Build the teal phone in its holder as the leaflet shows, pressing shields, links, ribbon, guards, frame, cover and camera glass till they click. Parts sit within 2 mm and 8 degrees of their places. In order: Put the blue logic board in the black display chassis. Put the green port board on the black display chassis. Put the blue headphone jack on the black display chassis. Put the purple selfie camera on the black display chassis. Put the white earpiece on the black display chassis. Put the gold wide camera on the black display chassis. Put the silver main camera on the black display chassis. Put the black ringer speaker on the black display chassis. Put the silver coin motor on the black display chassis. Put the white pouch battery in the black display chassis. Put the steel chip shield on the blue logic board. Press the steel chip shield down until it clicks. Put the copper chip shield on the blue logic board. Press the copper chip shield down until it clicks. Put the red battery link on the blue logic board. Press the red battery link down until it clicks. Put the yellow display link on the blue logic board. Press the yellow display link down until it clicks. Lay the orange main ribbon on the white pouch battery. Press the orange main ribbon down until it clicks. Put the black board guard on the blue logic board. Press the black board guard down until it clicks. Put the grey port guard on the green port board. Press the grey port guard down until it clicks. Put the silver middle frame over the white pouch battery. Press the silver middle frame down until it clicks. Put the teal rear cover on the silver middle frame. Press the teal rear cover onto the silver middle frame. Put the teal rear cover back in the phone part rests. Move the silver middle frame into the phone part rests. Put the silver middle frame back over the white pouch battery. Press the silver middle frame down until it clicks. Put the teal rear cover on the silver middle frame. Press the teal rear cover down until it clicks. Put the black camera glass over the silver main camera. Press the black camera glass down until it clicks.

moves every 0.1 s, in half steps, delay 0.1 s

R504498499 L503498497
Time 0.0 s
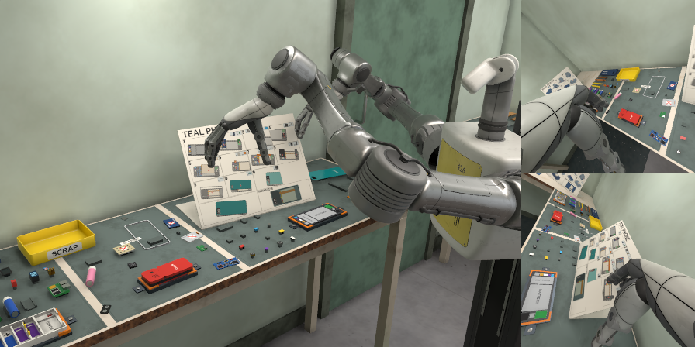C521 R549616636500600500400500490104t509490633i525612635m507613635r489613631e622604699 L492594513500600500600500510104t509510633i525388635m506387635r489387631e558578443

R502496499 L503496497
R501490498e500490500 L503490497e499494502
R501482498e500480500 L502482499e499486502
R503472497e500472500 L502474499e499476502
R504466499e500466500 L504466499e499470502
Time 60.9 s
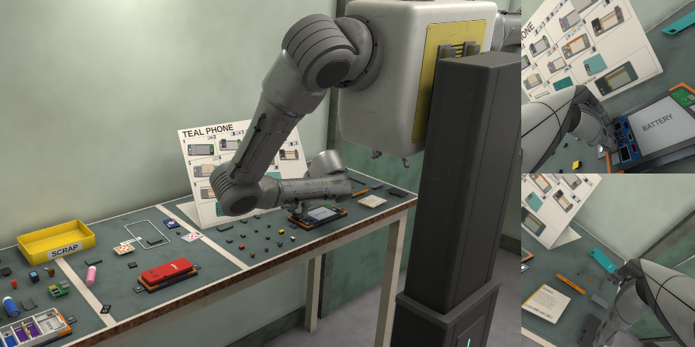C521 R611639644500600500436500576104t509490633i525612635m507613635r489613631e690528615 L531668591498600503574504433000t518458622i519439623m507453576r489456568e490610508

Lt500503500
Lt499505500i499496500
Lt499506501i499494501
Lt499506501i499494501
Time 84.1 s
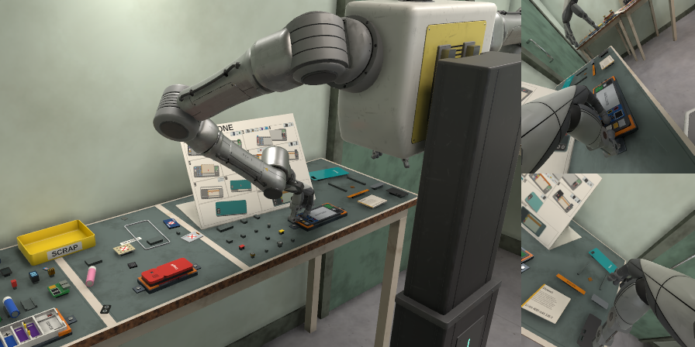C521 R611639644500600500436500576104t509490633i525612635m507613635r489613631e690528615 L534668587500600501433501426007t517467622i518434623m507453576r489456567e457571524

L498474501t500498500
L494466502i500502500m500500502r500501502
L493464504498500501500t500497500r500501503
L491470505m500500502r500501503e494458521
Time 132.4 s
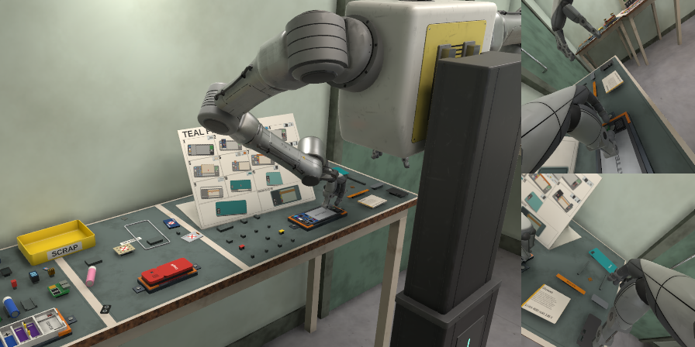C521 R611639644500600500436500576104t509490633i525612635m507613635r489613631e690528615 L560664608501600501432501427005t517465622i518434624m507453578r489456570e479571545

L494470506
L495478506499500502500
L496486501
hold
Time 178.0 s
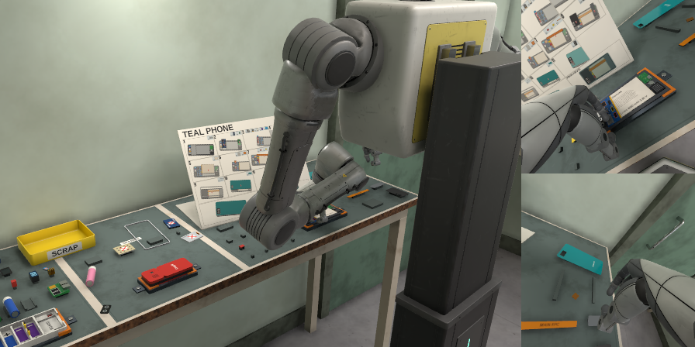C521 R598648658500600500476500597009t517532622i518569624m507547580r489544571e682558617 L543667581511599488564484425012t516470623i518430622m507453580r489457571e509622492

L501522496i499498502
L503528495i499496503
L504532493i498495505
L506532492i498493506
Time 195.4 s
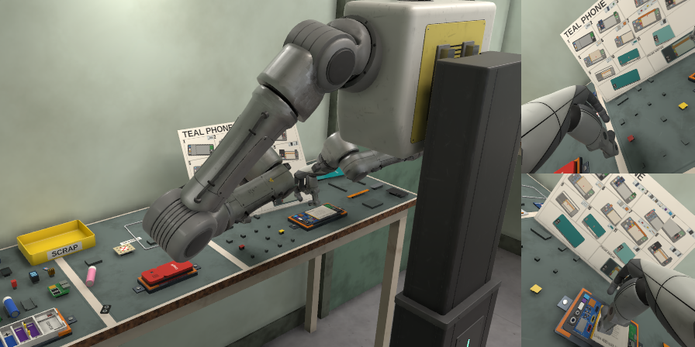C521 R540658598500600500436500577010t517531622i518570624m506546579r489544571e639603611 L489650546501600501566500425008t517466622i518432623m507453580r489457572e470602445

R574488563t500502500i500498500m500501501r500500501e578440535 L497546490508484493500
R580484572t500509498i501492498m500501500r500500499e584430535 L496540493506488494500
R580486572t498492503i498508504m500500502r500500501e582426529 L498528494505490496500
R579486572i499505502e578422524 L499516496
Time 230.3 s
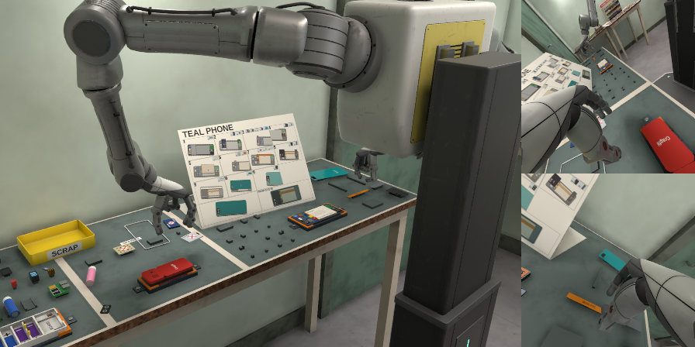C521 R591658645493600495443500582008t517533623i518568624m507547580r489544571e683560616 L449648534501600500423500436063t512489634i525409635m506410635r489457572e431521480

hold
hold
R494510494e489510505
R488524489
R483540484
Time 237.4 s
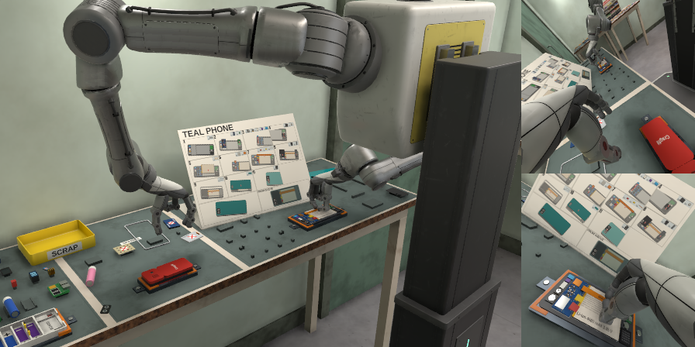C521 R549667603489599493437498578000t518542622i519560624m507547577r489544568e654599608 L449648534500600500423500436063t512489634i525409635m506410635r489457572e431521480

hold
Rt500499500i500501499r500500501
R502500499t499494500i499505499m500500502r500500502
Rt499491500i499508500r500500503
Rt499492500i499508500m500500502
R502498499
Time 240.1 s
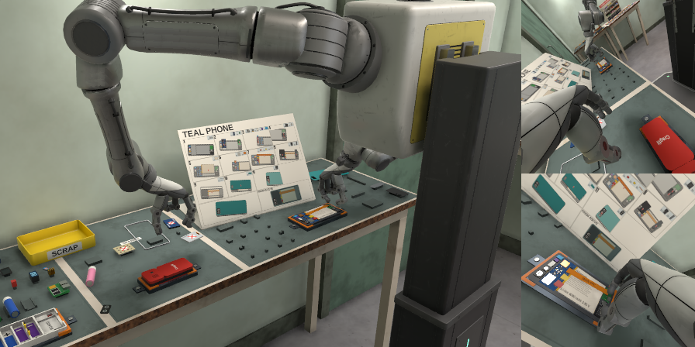C521 R560663607511599487437517576013t516530622i518572623m507547580r489544571e655590617 L449648534500600500423500436063t512489634i525409635m506410635r489457572e431521480

R490508503
R498510501
R502510499
R502508499
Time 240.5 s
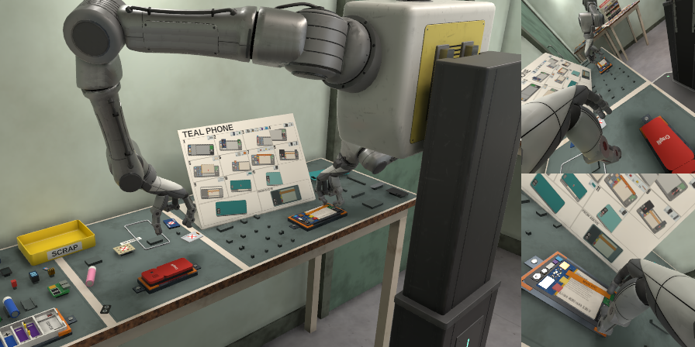C521 R559665608510599488437516576013t516530622i518572623m507547580r489544571e654591616 L449648534500600500423500436063t512489634i525409635m506410635r489457572e431521480

R502506499
R502508499
hold
hold
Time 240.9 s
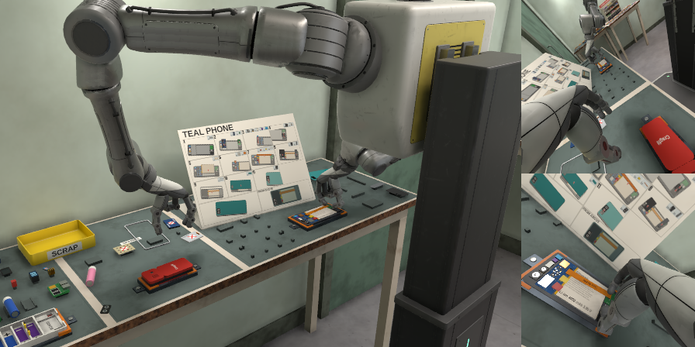C521 R558667608510599488437516576013t516530622i518571622m507547580r489544571e654592616 L449648534500600500423500436063t512489634i525409635m506410635r489457572e431521480

R503502497i499501501
R505502494i499501502
R506502494
R506502494
Ri499502502
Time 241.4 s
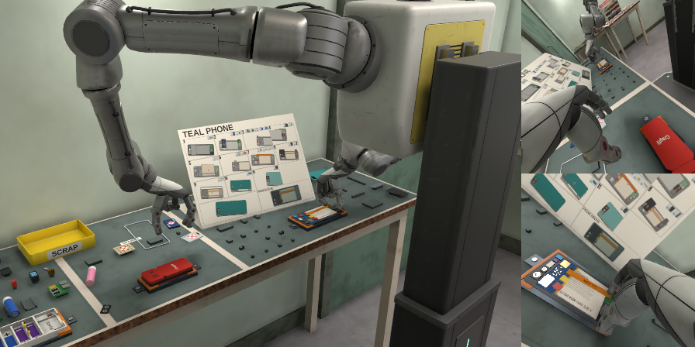C521 R559666607510599488437515576013t516530622i518571623m507547580r489544571e654592615 L449648534500600500423500436063t512489634i525409635m506410635r489457572e431521480

hold
R503500497
R503496497
R504490499
R504486499e497490511
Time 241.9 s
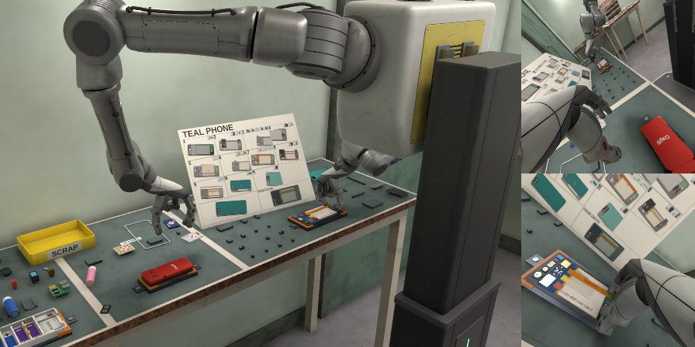C521 R559666607510599488437516576014t516530622i517573625m507547580r489544571e654592616 L449648534500600500423500436063t512489634i525409635m506410635r489457572e431521480

R506486498i500500499
R508488500i500499499
R508492500
hold
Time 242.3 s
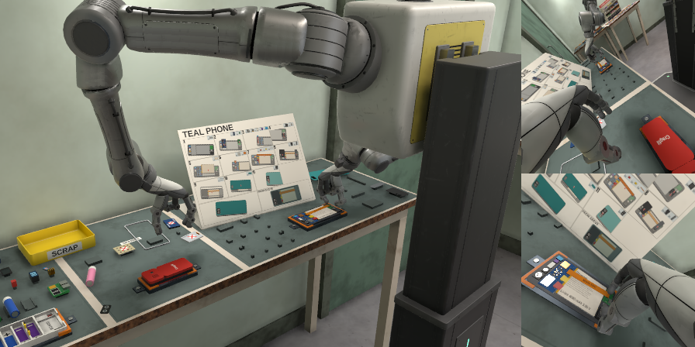C521 R560663607510599488437516576014t516530622i517572624m507547580r489544571e655590617 L449648534500600500423500436063t512489634i525409635m506410635r489457572e431521480

hold
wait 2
R496500499
R492504500499498498500
R494506500
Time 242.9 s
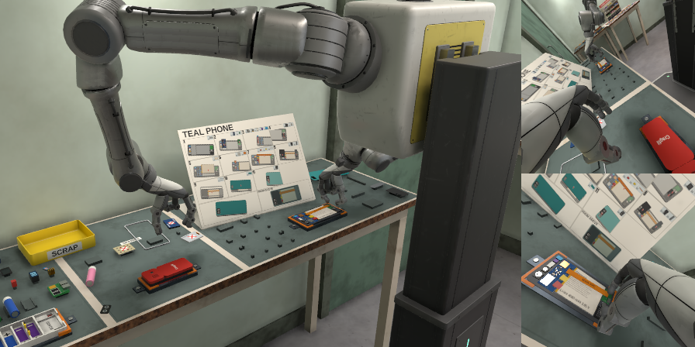C521 R560663607510599488437516576013t516530622i517572624m507547580r489544571e654590617 L449648534500600500423500436063t512489634i525409635m506410635r489457572e431521480

R498508499500500500500
R502510499
R504510499
R502508499
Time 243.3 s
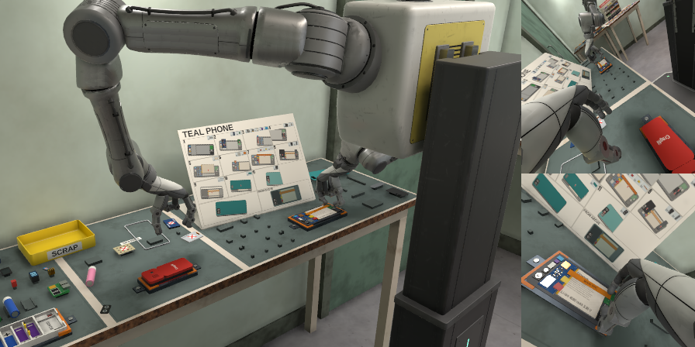C521 R559665607511599487437517576013t516530622i517572624m507547580r489544571e654591616 L449648534500600500423500436063t512489634i525409635m506410635r489457572e431521480

R501506498
R501504498
R501504498
R503504497i500501500
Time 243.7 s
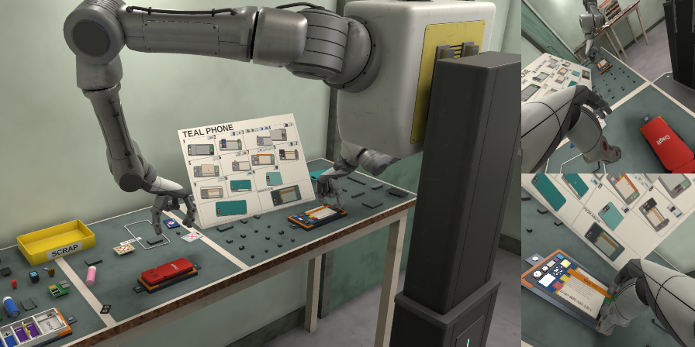C521 R559666607511599488437516576013t516530622i518571623m507547580r489544571e653591616 L449648534500600500423500436063t512489634i525409635m506410635r489457572e431521480

hold
R505502494
R505502494i500501501
hold
hold
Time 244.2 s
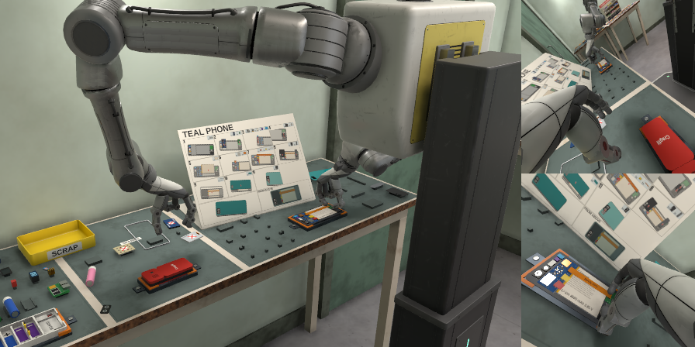C521 R559666607511599488437516576013t516530622i518571623m507547580r489544571e654592616 L449648534500600500423500436063t512489634i525409635m506410635r489457572e431521480

R503498497i499501502
R503492497
R504488499
R502486499
R506486498i500499499
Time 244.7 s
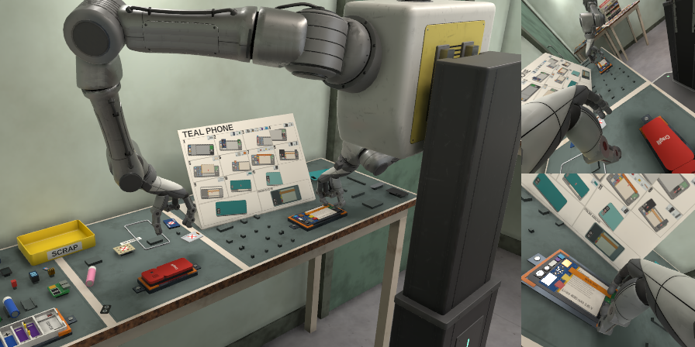C521 R559665606511599488437516576014t516530622i517573625m507547580r489544571e654591616 L449648534500600500423500436063t512489634i525409635m506410635r489457572e431521480

R508488500
R508492500
hold
hold
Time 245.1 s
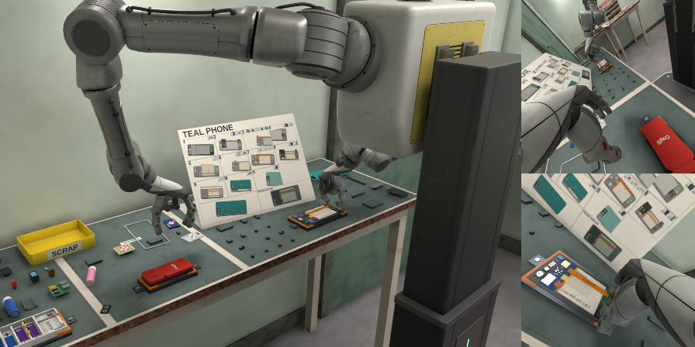C521 R560663606511599487437517576013t516530622i518572624m507547580r489544571e655590617 L449648534500600500423500436063t512489634i525409635m506410635r489457572e431521480

hold
hold
R471500473e464522498
R441502449e432546489
R422502436e414558480
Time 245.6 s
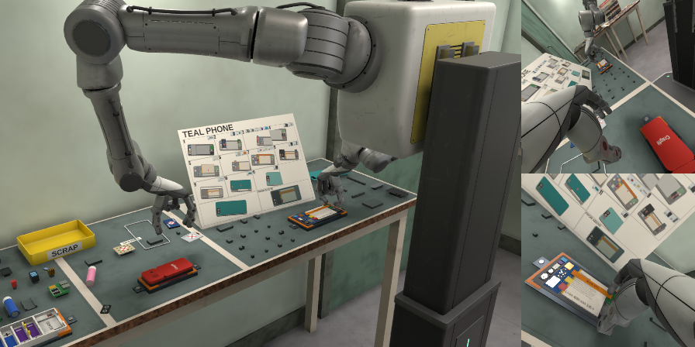C521 R555663602511599487437516576013t516530622i518572624m507547580r489544571e649594616 L449648534500600500423500436063t512489634i525409635m506410635r489457572e431521480

R427502439e417552475
R452502460
R484502482
R501504498
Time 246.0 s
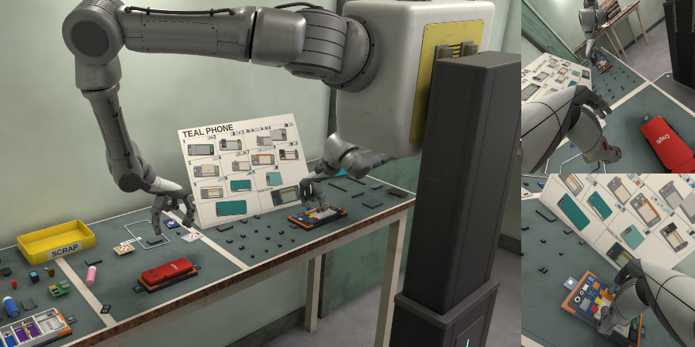C521 R544664594511599488437517576013t516530622i518572624m507547580r489544571e638602612 L448648534500600500423500436063t512489634i525409635m506410635r489457572e431521480

R504506501
R502508501
R502506499
R502506499
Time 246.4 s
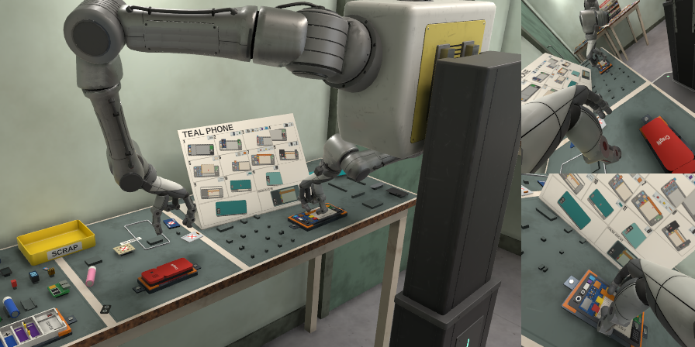C521 R544666594511599487437517576013t516530622i518572624m507547580r489544571e638602612 L449648534500600500423500436063t512489634i525409635m506410635r489457572e431521480

R502506499
R502508499
R504510499
R504516499i500502501
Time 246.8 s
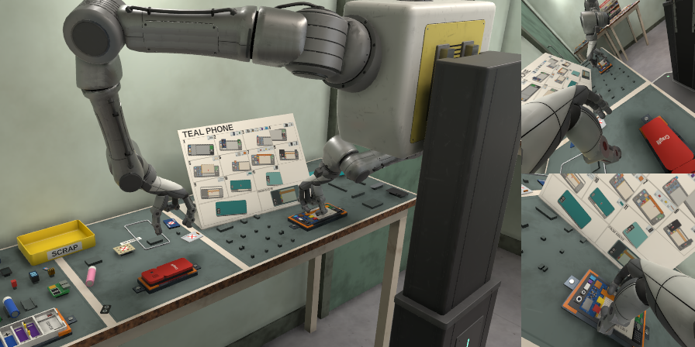C521 R544667594510599488437516576012t516530622i518570622m507547580r489544571e638602611 L449648534500600500423500436063t512489634i525409635m506410635r489457572e431521480

R504522499
R505528496498500499500i499504503
R506532494i499506505
Ri498508507
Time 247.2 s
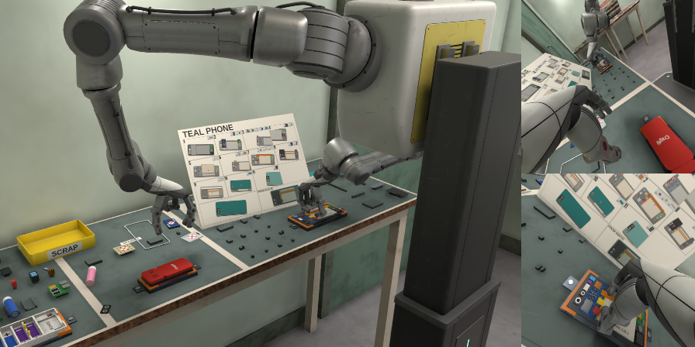C521 R543668595509599488437515576011t516529622i519566618m507547580r489544571e638603611 L449648534500600500423500436063t512489634i525409635m506410635r489457572e431521481

R508528491t500501500i498508507
Rt500507499i499502504m500500499r500500498
Rt501513497i500497502m500500496r500500497
Rt501515496i500494501r500500497
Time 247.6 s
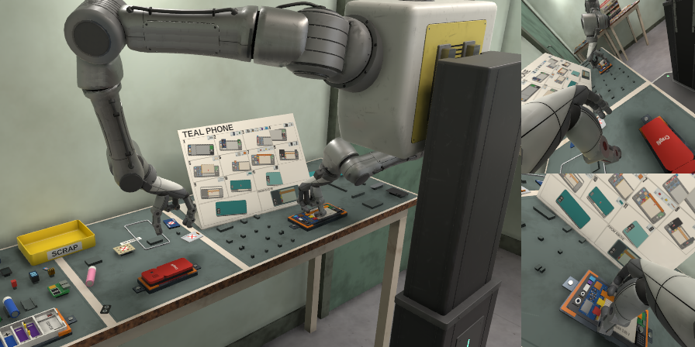C521 R543668595509599488437515576007t517532621i519564617m507547578r489544570e638603611 L449648534500600500423500436063t512489634i525409635m506410635r489457572e431521481

R510520491t500511498i500496502m500500497r500500497
R506506494t500507500i499501504m500500497r500500497
R507496496t499494503i497515508m499499504r500500503
R505496496t499491503i497517509m499499504
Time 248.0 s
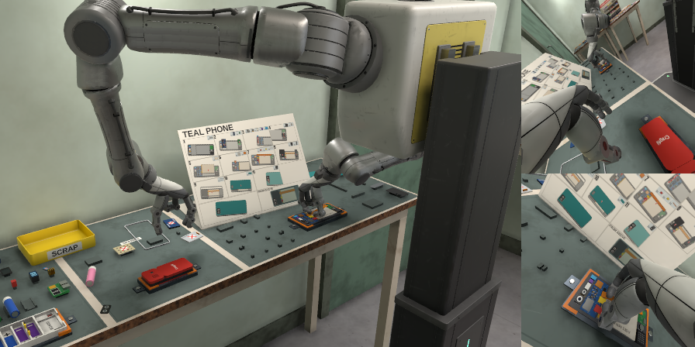C521 R544668594510599487437516576001t517536621i520561619m507547575r489544567e638603611 L449648534500600500423500436063t512489634i525409635m506410635r489457572e431521481

R506496498i497518508m500499504e494496506
Rt499497500i497516506m500501502
Rt500501499i497515505
Ri497514504
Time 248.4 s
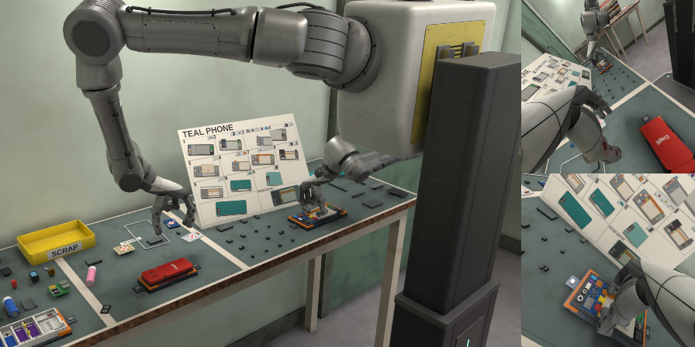C521 R544667593510599487437516576013t516529622i518570623m507546580r489544571e638602611 L449648534500600500423500436063t512489634i525409635m506410635r489457572e431521480

R502500501500500500500
hold
hold
hold
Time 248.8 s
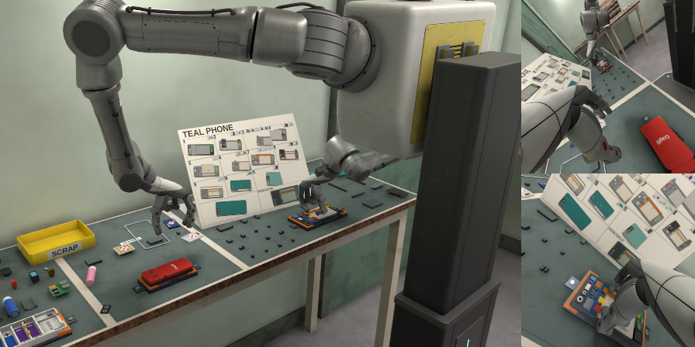C521 R544666594509599487436516575015t516530622i517576624m507547580r489544571e638602611 L449648534500600500423500436063t512489634i525409635m506410635r489457572e431521481

Ri499507503
Ri499506503
R506510500i499505502
R510516499499502496500i499504502
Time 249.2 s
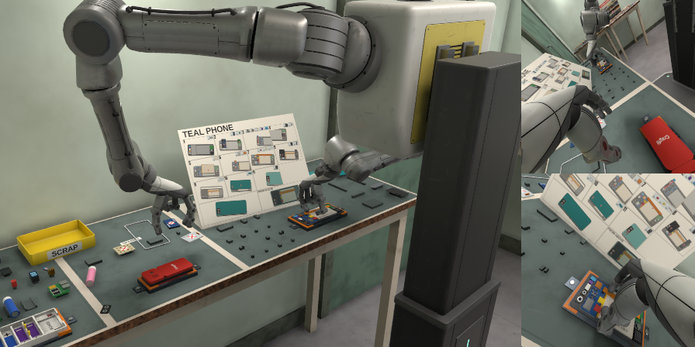C521 R544666594509599488436515576015t516530622i517576625m507547580r489544571e639602611 L449648534500600500423500436063t512489634i525409635m506410635r489457572e431521481

R512520498i499503502
R511520496i499503503
R511514496497500497500i499503503
R511502496
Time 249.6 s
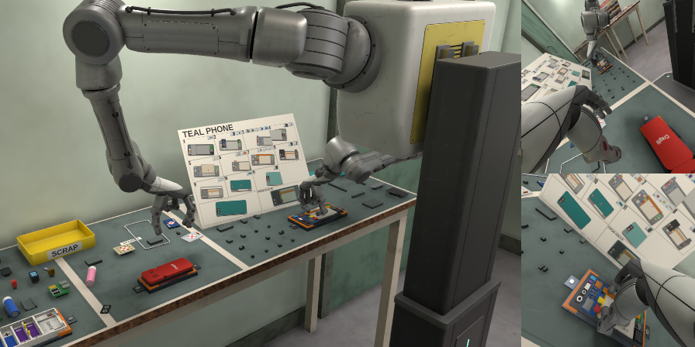C521 R544666594509599488437516576014t516530622i518573623m507547580r489544571e639602611 L449648534500600500423500436063t512489634i525409635m506410635r489457572e431521480

R510494497i499504504
R508488498499500498500
R507484502502500501500i499502502
R509480510506500505500i500499500
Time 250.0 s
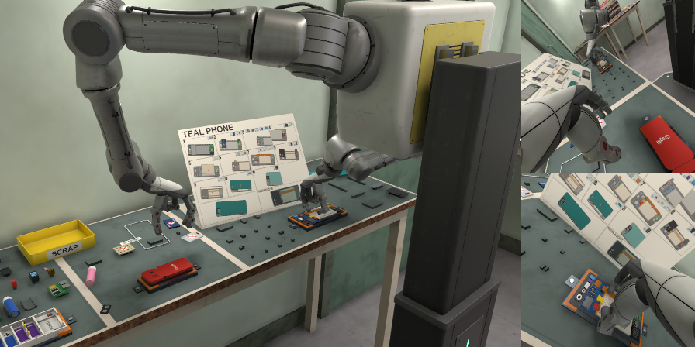C521 R545664593510599488437516576016t516530622i517577627m507547580r489544571e640602611 L448648534500600500423500436063t512489634i525409635m506410635r489457572e431521480

R515478523511500507500i501496497
R522480539514500510500i501496497e532476515
R525486547514500510500e536472516
R522490539511500509500i500499499e531476512
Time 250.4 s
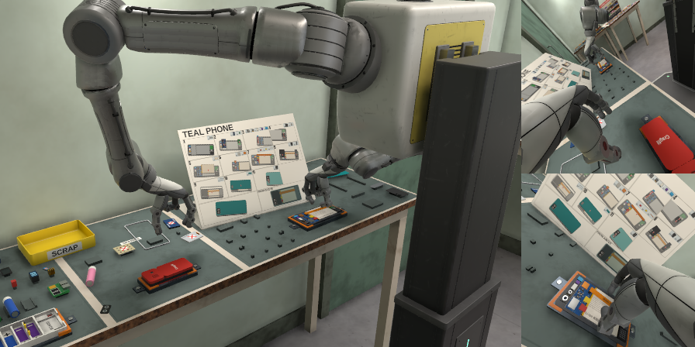C521 R549660601504600496436505577014t516530622i518573624m507547580r489544571e646598613 L449648534500600500423500436063t512489634i525409635m506410635r489457572e431521480

R514494525506500506500
R508498514503500503500i500499500
R505498509
hold
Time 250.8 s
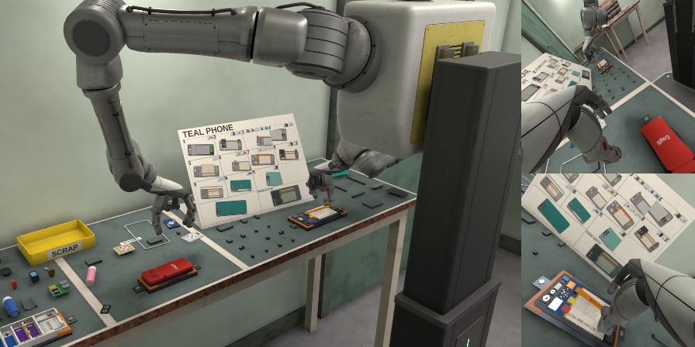C521 R550660605501600499436501577013t516530622i518572624m507547580r489544571e649595614 L449648534500600500423500436063t512489634i525409635m506410635r489457572e431521480

hold
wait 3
R506498498501506504500t500502501i500496500
R511494501502510508500t500504499i501495498
R515492502501514510500t501518494i503482491m500500497r500500498
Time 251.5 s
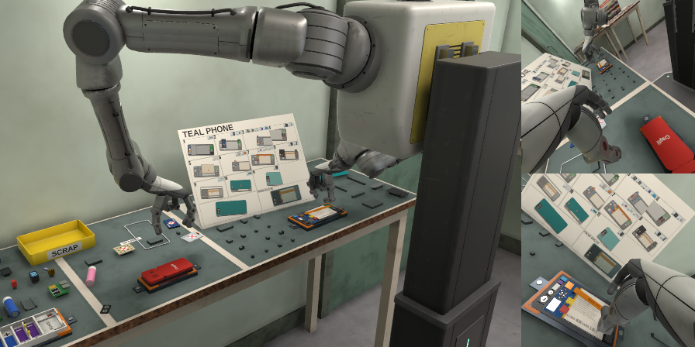C521 R551659605498600500440498580009t517532622i518568623m507547580r489544571e651596613 L449648534500600500423500436063t512489634i525409635m506410635r489457572e431521480

R516492504500518513500t500502500i500499500m500501500r500500501
R514494504502516512500t500510497i501491497m500500499r500500499
R511494503500512508500t498492503i498508505m500500502r500500501
R506496500499506504500
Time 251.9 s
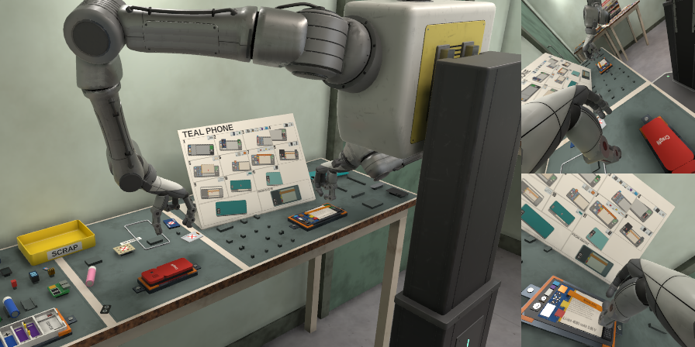C521 R553658606491600501448495585000t518540620i519561621m507547579r489544570e655597609 L449648534500600500423500436063t512489634i525409635m506410635r489457572e431521480

R504498499501504504500
hold
Ri500501500
R502498499
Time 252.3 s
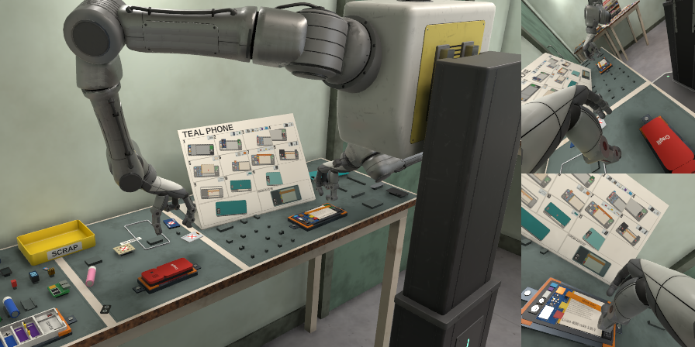C521 R553658606490599501449494586008t517533622i518568624m507547580r489544571e656598608 L449648534500600500423500436063t512489634i525409635m506410635r489457572e431521480

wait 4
R494510495
R486522490
R479534486e474522489
R479540486e472522490
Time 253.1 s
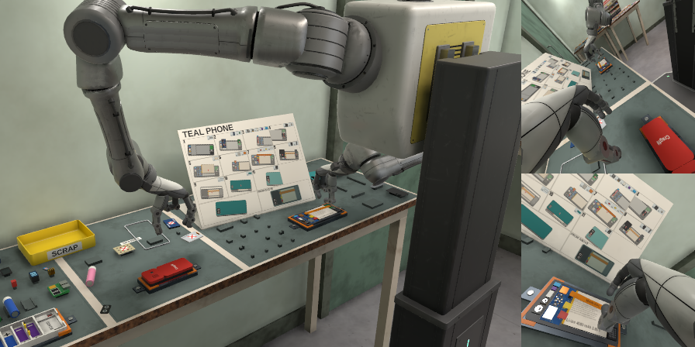C521 R551662605490599501449494586008t517533622i518568624m507547580r489544571e653600607 L449648534500600500423500436063t512489634i525409635m506410635r489457572e431521480

R486536490
R496524495
R501514498
R502508499
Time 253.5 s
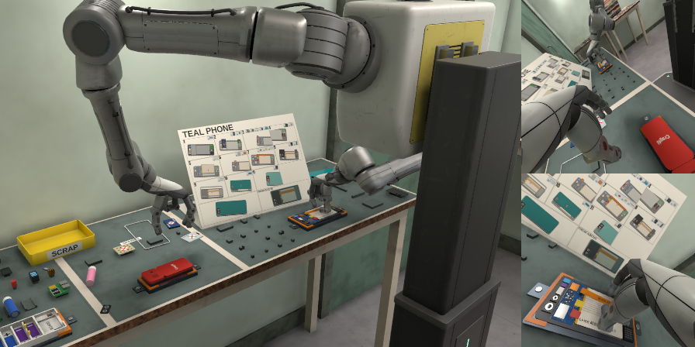C521 R549667603489599501449493586008t517533622i518568624m507547580r489544571e651603605 L449648534500600500423500436063t512489634i525409635m506410635r489457572e431521480

hold
hold
hold
Rt500502501i500496500
Rt500503501i500495500
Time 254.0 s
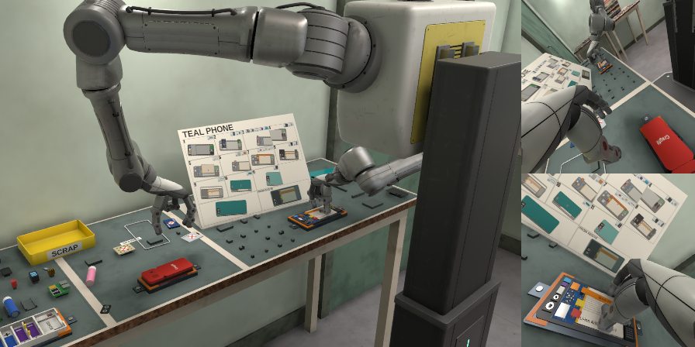C521 R549667603489599501449494586008t517533621i518568624m507547580r489544571e651603605 L449648534500600500423500436063t512489634i525409635m506410635r489457572e431521481

hold
Rt501504501i501495500
Rt501504500i501495500
Rt501504500i501495500
